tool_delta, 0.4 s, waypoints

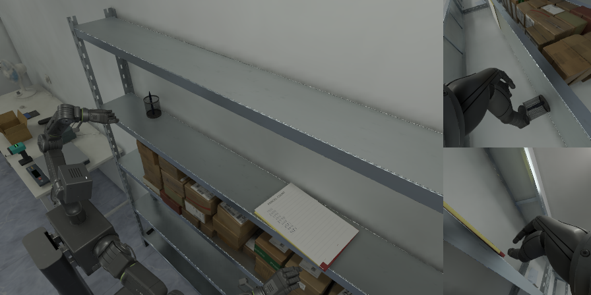R 224 839 410, 89 23 38, 21 -97 10, 5, tips 13 26 104, 13 52 106, 5 37 62, -8 34 55, -18 33 50. L -516 756 1119, 38 44 82, -91 0 42, 26, tips 13 -13 91, 13 -66 91, 5 -37 62, -9 -34 56, -18 -33 50. Camera 2298, 0 64 77, 100 1 0

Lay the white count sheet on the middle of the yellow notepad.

R492495487500499500501t499500500i500500500m500500500r500500499l499500499 L500500498500500500501t500501500i500500500m500500500r500500499l500500499
